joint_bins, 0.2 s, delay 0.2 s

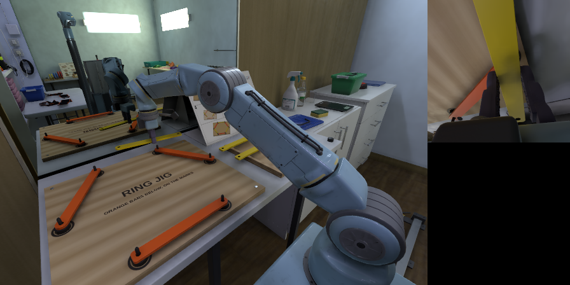R joints -13 51 0 51 -28 94 -95, 705 152 80, -1 0 -100, 98 -18 -1, 24. Torso joints 412. Base. Camera 25 400 399, 70 -56 -44, -63 -77 -3

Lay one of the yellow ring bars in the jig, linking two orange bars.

126 136 128 112 123 138 115 0 128 128 128 128
